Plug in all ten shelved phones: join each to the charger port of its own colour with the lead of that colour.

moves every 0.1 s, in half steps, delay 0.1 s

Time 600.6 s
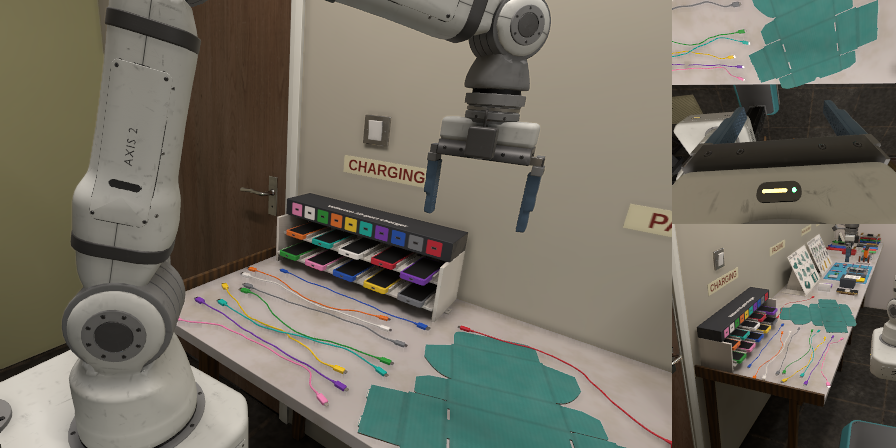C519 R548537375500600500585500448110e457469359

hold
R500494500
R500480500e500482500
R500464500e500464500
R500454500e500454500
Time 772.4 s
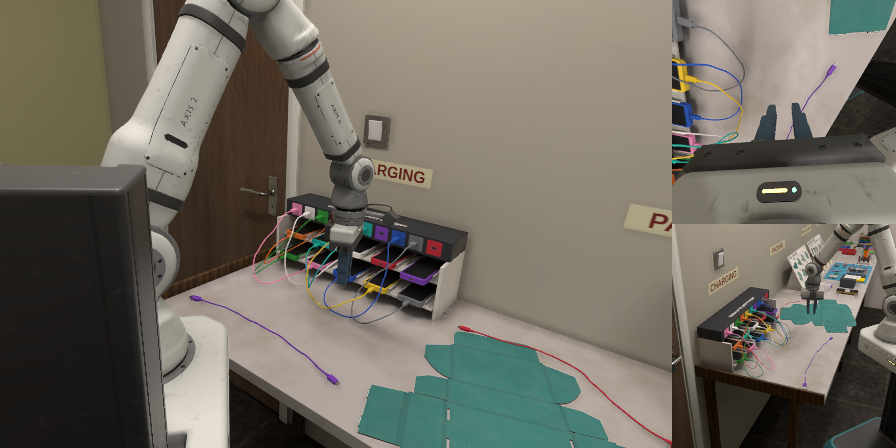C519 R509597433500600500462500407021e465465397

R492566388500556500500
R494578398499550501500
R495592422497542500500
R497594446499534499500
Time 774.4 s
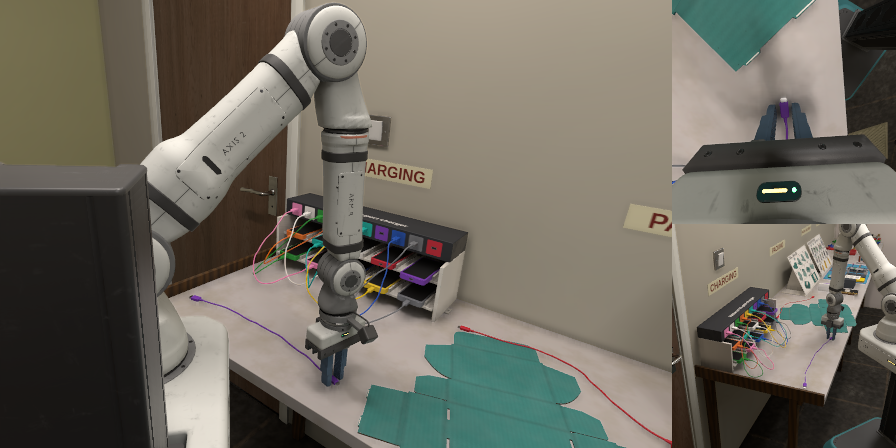C519 R507634409500600500424500435021e494484403

hold
R500502500500500500479
hold
hold
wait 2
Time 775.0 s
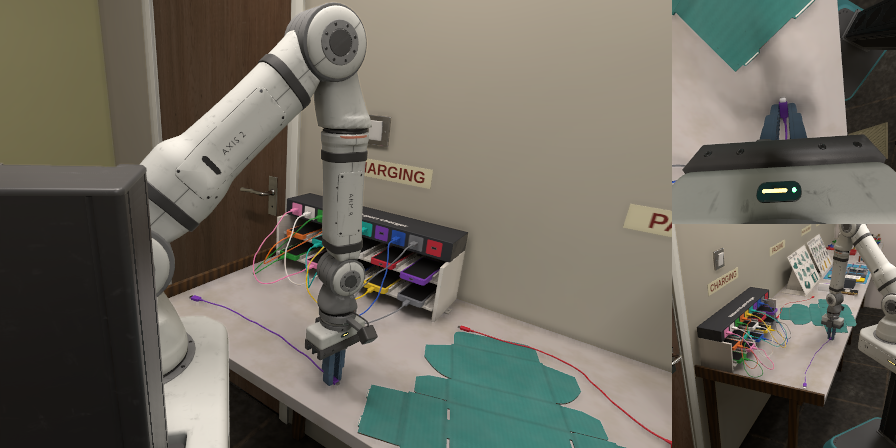C519 R507634409500600500424500435011e494484403

hold
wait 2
R500484500
R501460501500498500500
R503428506500488500500
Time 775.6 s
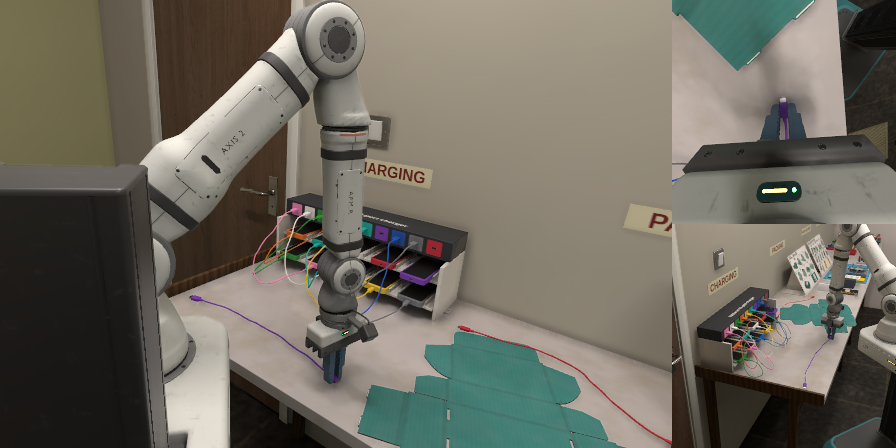C519 R507631409500600500424501434010e491481401

R506406508499474501500
R511388514499462501500
R516380521500452500500
R520378528500444500500
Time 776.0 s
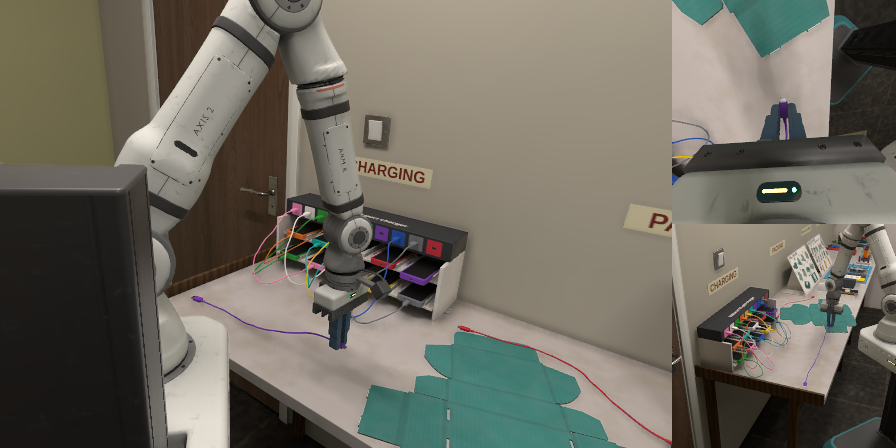C519 R509608412500600500443500418010e472467392

R526380534500438500500
R534388545500434500500
R544398558500430500500
R555420575499428501500
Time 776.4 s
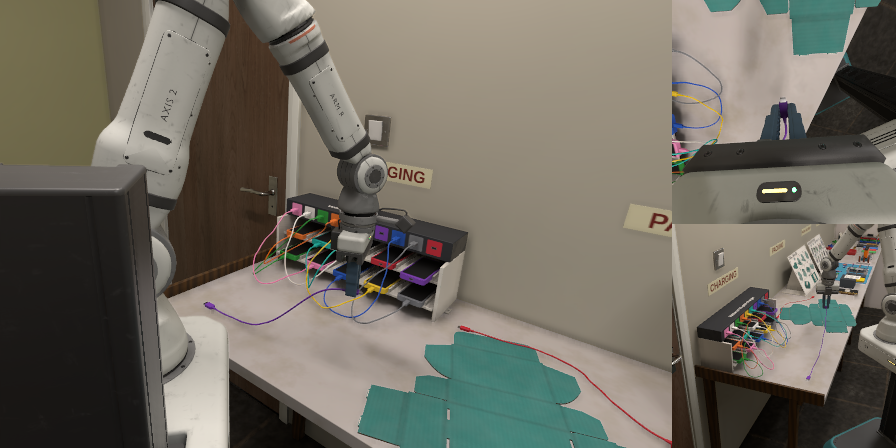C519 R515585421501600500487500401010e459461387

R567448589500428500500
R573486597500428500500
R573518600500428500500
R570548594500432500500
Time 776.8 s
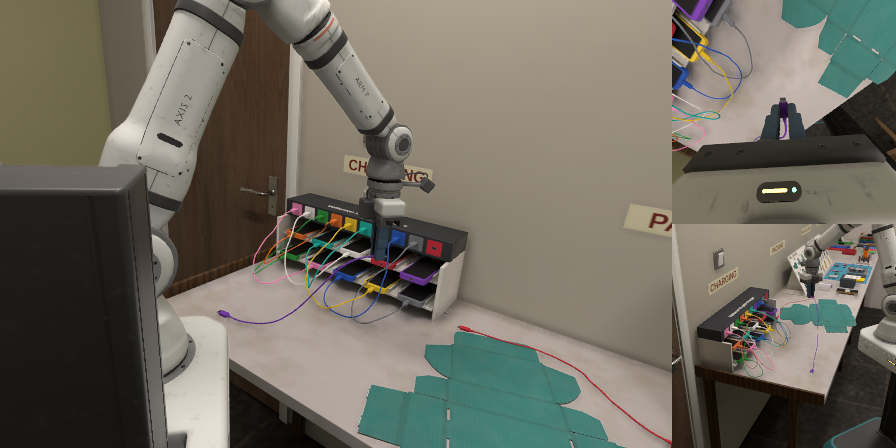C519 R529579440500600500538499408010e469467397

R564568589501436499500
R558584580503442500500
R554590573503450500500
R550588566501462499500
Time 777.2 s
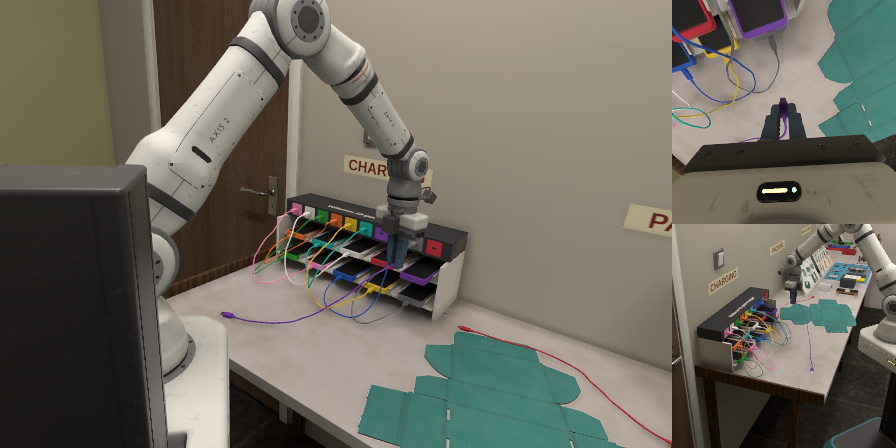C519 R542595457500600500573500432010e484481411

R543576559501472499500
R531556545501486499500
R523536531501496499500
R513516516
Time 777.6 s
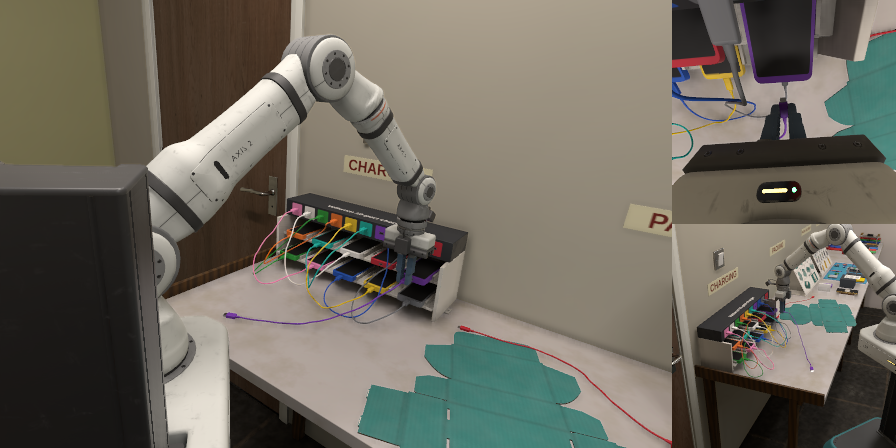C519 R549607467500600500581500442010e492493420

hold
hold
R499500499
hold
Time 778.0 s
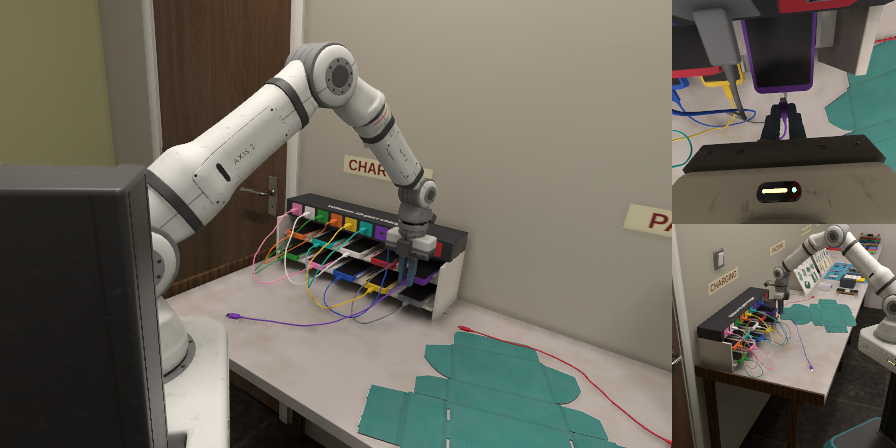C519 R550608468501600501581500441010e492494420

R500500500
R506500503
R509500506
R510500507
R509500508
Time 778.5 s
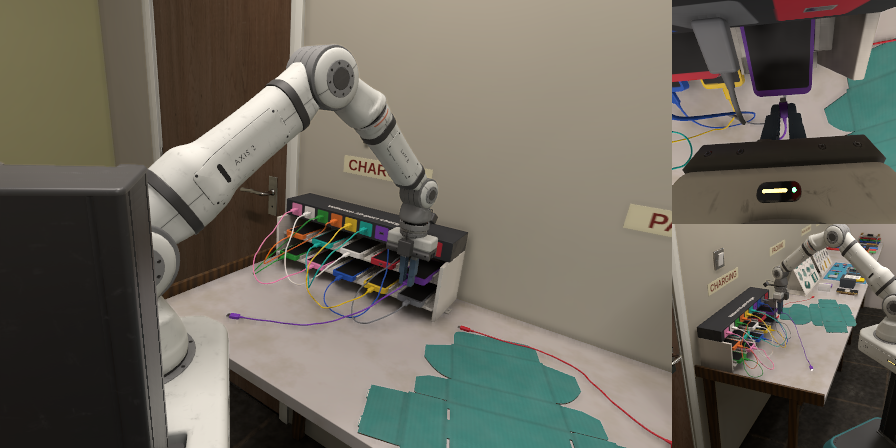C519 R551608469500600500581500441010e493495421

R509500511
R509500514
R510500516
R510500516
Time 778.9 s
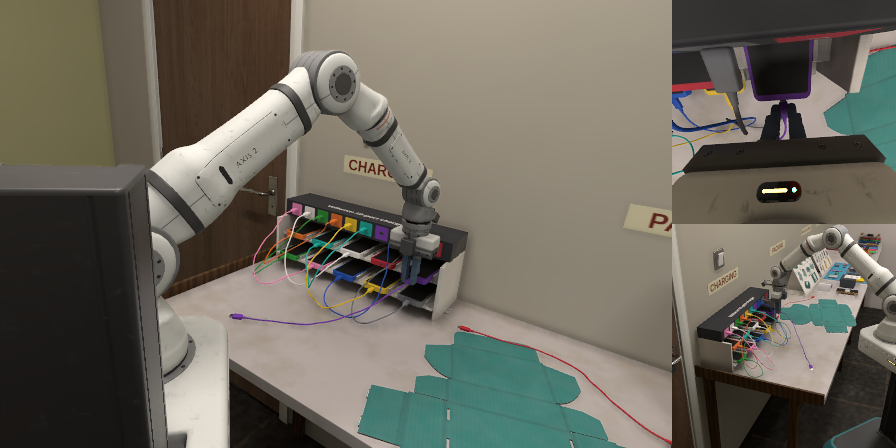C519 R553608472500600500581500441010e494497422

R511500517
R511500517
R511500517
R510500516
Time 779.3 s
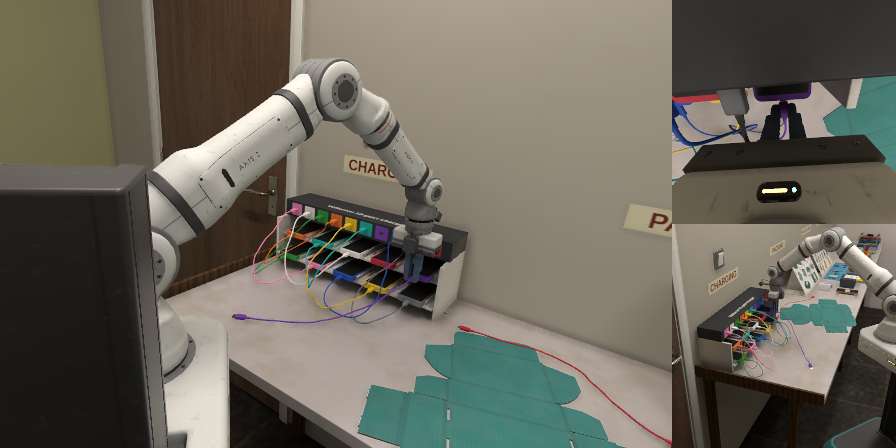C519 R555608475500600500581500441010e495500424

R511500517
R510500516
hold
hold
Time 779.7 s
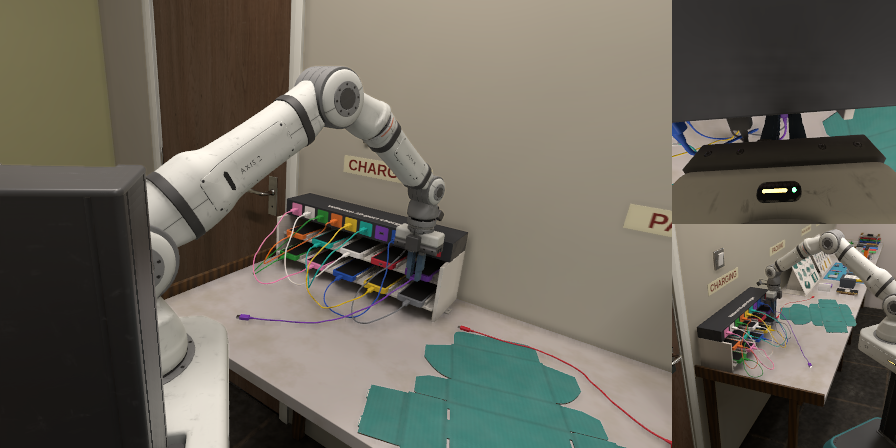C519 R557608476500600500581500441010e496502425

R506500508
hold
R501500504
R499500501503498497510
R497500500
R499500499
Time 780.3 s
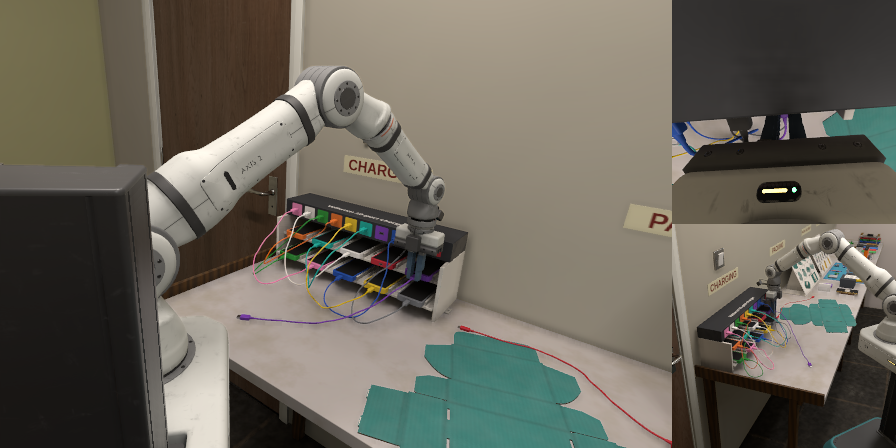C519 R557608476501600500581500442010e496501425

hold
hold
hold
R501482496
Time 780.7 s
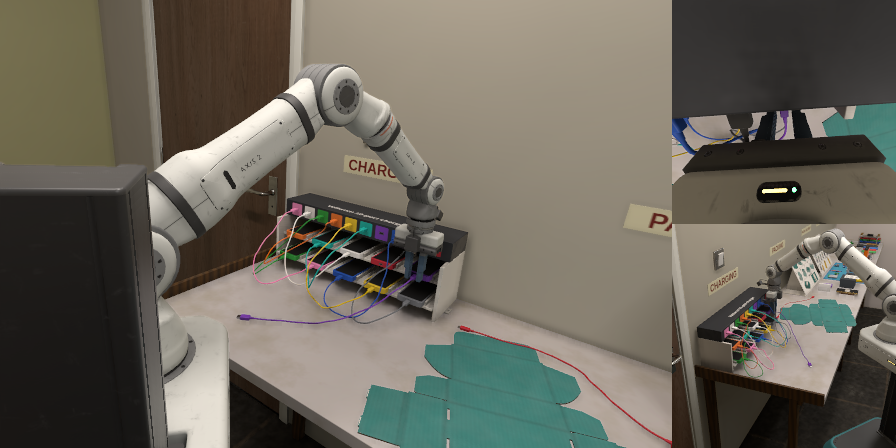C519 R556608476501600501581500442020e496501425

R503466489500498500500
R510456465500478500500
R520462441499454501500
R536482429499434501500
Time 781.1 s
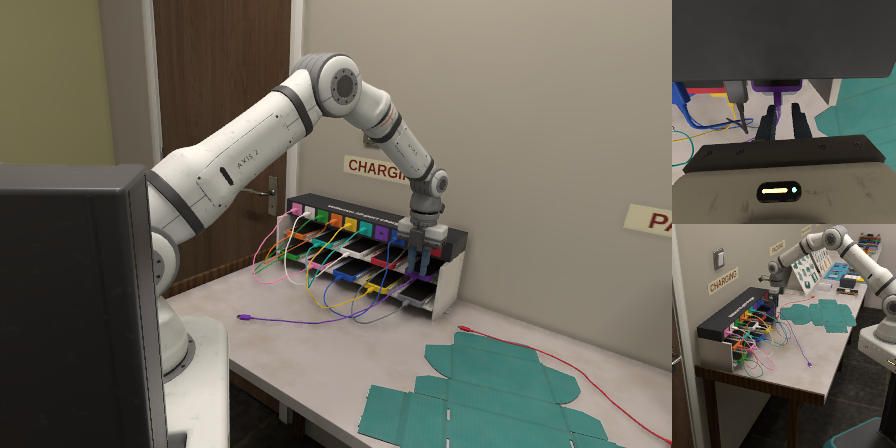C519 R558600470501600501590500456020e495496420

R548502432499422501500
R556516446499416501500
R559524460500416500500
R561532473500416500500
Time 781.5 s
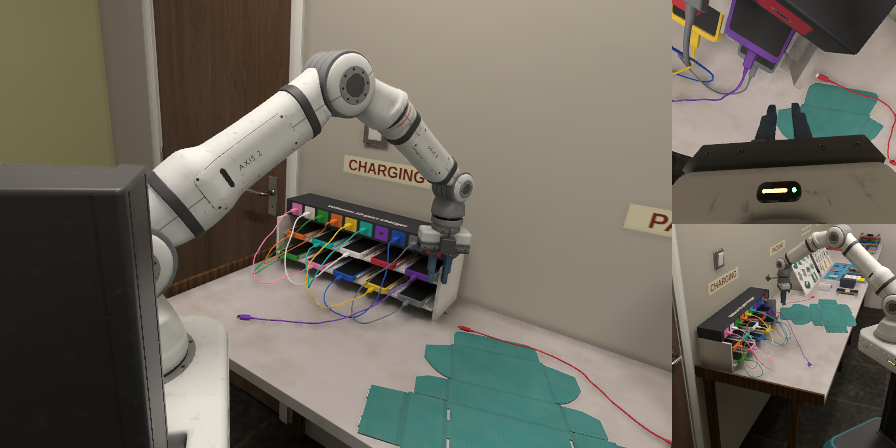C519 R569603458500600500599500512020e501499414

R562538483500416500500
R562544497500416500500
R562554508500416500500
R555564521500422500500
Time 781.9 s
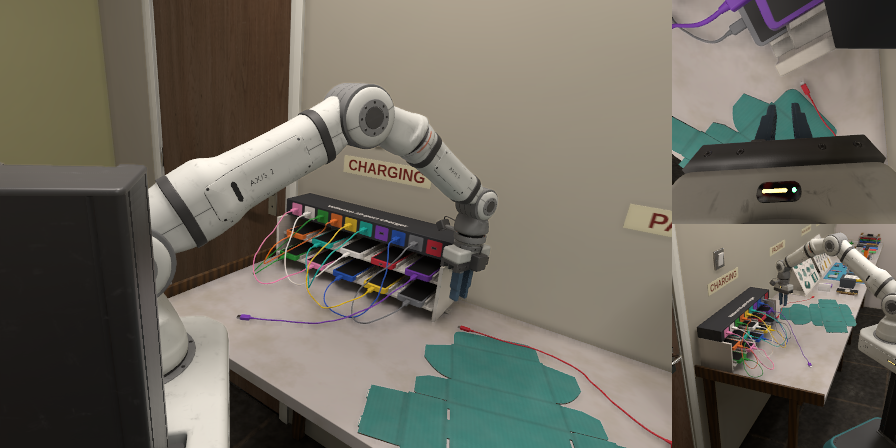C519 R582612457499600500575500566020e510513415

R545570528500434497500
R528560525500460497500
R514544520501484499500
R504522510500496500500
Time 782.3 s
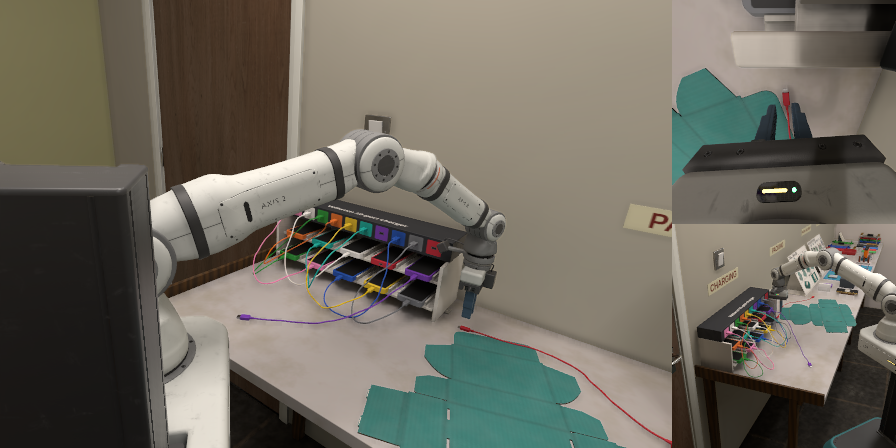C519 R589624461500600500550500586020e516529419

hold
hold
hold
R500508497501500499495
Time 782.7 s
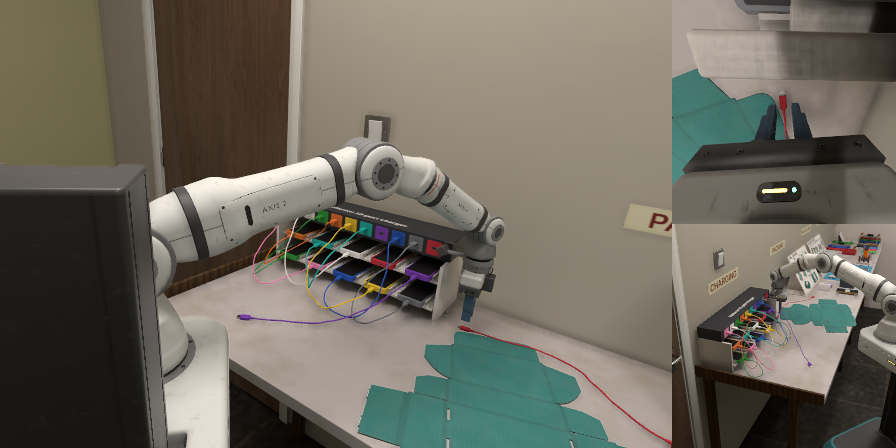C519 R589625462500600500550500587020e516530419

R501518496
R501528496500502500500
R500534497
R500530497
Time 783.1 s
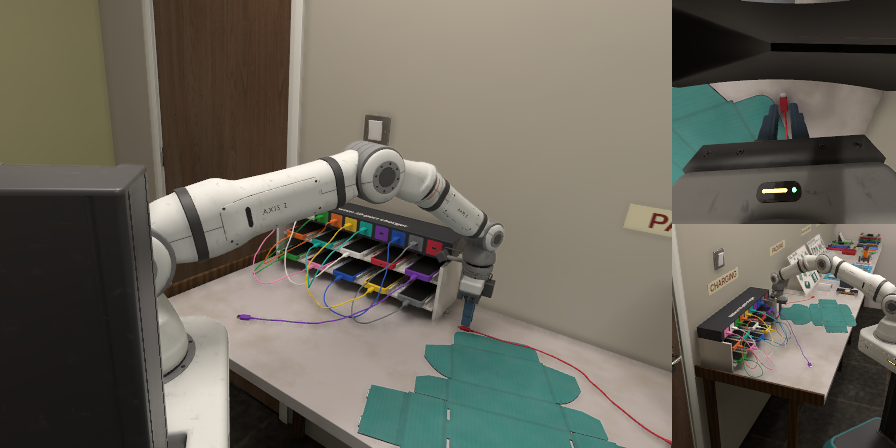C519 R590630461500600500550500586015e516533419

R500522500
R500514500
R500508500
R500508500500500500484
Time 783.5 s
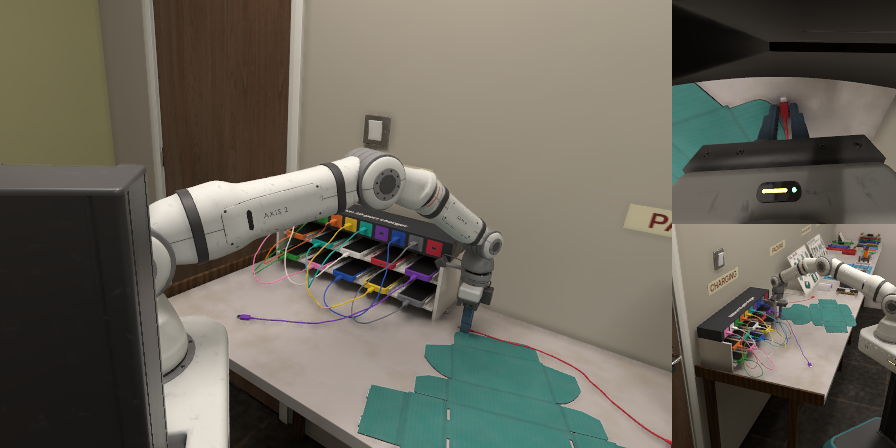C519 R590633461500600500551500586015e517535419

hold
hold
hold
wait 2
R501490501
